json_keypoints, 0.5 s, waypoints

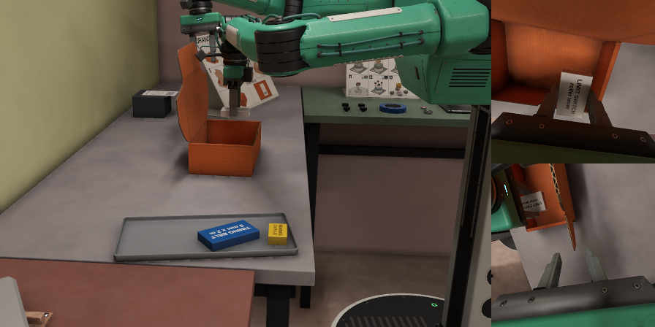R 654 -233 241, -8 20 -98, 98 -15 -12, 39. L 566 -100 126, 1 0 -100, -13 -99 0, 44. Base. Camera 556 1344 465, -1 -95 -32, -100 1 1
{"right": {"points": [663.6, -257.0, 358.2, 624.6, -228.7, 244.4, 682.4, -237.7, 237.6]}, "left": {"points": [565.4, -100.1, 245.5, 562.0, -131.5, 125.4, 570.3, -68.2, 125.6]}, "base": [0.0, 0.0, 0.000]}

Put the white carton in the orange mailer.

{"right": {"points": [663.6, -256.4, 358.3, 624.6, -228.3, 244.5, 682.4, -237.3, 237.7]}, "left": {"points": [569.0, -101.7, 201.7, 565.7, -131.8, 81.6, 573.6, -70.9, 81.8]}, "base": [-0.2, 0.0, 0.000]}
